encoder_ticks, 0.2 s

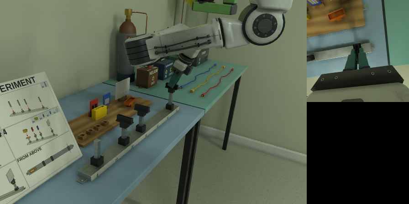R joints -21 71 93 120 -51 -99 85, 681 -232 143, 36 0 -93, 0 -100 0, 11. Torso joints 469. Base. Camera 209 901 541, 41 -83 -37, -88 -47 8
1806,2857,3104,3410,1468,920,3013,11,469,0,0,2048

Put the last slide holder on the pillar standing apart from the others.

1805,2854,3110,3408,1473,924,3014,7,469,0,0,2048
